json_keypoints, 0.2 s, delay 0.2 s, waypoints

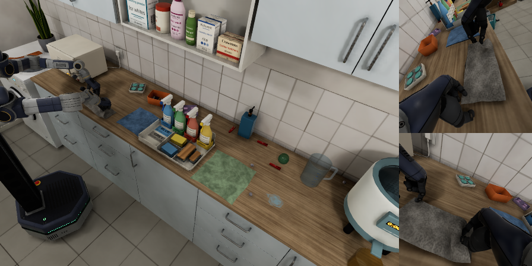R 552 5 51, -6 23 -97, 97 26 0, 0, tips 13 39 124, 16 54 125, 7 45 63, -10 43 56, -22 42 51. L 530 211 29, -21 -1 -98, -70 70 14, 21, tips 15 -22 124, 15 -73 125, 6 -43 74, -10 -40 66, -21 -39 59. Base. Camera 334 -1471 1197, 41 58 -70, 85 -52 7
{"right": {"points": [559.3, -22.4, 167.1, 542.6, 2.9, 50.6, 561.9, 8.1, 50.7], "thumb": [13.1, 39.4, 124.1], "index": [16.2, 54.2, 125.4], "middle": [6.8, 44.7, 62.8], "ring": [-10.4, 42.7, 55.8], "little": [-21.8, 41.6, 51.1]}, "left": {"points": [555.7, 212.9, 145.9, 515.8, 225.8, 31.6, 544.9, 197.0, 25.6], "thumb": [14.9, -21.5, 124.3], "index": [15.2, -72.5, 125.4], "middle": [6.3, -43.2, 74.3], "ring": [-9.8, -40.1, 66.0], "little": [-21.3, -39.0, 59.4]}, "base": [0.0, 0.0, 0.000]}

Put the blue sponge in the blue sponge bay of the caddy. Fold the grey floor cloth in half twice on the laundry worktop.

{"right": {"points": [528.4, -28.7, 163.1, 511.7, -3.3, 46.5, 531.0, 2.0, 46.7], "thumb": [16.5, 53.1, 119.3], "index": [19.0, 41.0, 119.9], "middle": [6.7, 44.4, 63.4], "ring": [-10.5, 42.4, 55.9], "little": [-21.3, 41.3, 51.4]}, "left": {"points": [555.6, 213.6, 140.1, 516.0, 226.5, 25.7, 545.1, 197.7, 19.8], "thumb": [14.6, -21.5, 124.9], "index": [14.7, -72.7, 125.6], "middle": [6.3, -43.3, 74.7], "ring": [-9.8, -40.2, 66.6], "little": [-20.7, -39.1, 58.7]}, "base": [-0.4, -0.3, 0.000]}
